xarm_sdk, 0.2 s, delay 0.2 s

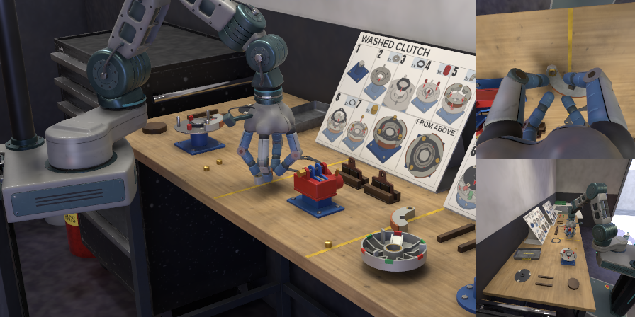R 459 -114 43, 0 0 -100, 53 85 0, 39, tips 0 -28 155, 32 0 157, 0 30 156, -17 0 151. Base. Camera 26 -1599 654, 22 91 -35, 97 -25 -5
arm.set_servo_cartesian([459.2, -114.3, 43.0, -179.9, 0.1, 148.2])
arm.set_gripper_position(207)
arm.move_thumb(0.0, -28.1, 155.3)
arm.move_index(32.3, 0.0, 157.2)
arm.move_middle(0.0, 30.0, 155.8)
arm.move_ring(-16.8, 0.0, 151.2)
base.move(0.0, 0.0, 0.0)

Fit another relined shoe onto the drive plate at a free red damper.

arm.set_servo_cartesian([458.5, -114.4, 51.7, -179.9, 0.0, 148.2])
arm.set_gripper_position(131)
arm.move_thumb(0.0, -20.9, 152.7)
arm.move_index(15.2, 0.0, 150.2)
arm.move_middle(0.0, 16.2, 150.1)
arm.move_ring(-16.6, 0.0, 151.4)
